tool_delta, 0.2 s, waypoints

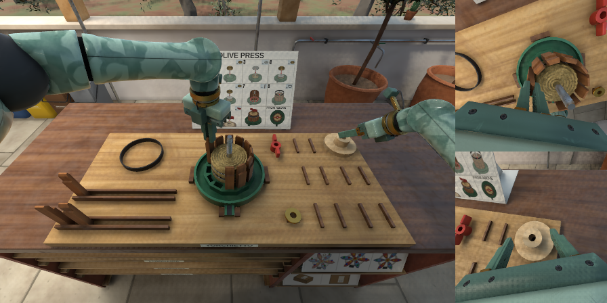R 421 439 487, -25 77 60, 92 0 38, 75. L -51 376 396, 0 100 0, 86 0 -50, 8. Base. Head 0 48. Camera 553, 0 74 67, 100 0 0

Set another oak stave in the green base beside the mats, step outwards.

R499500500 L501501507500500500492 B500500500
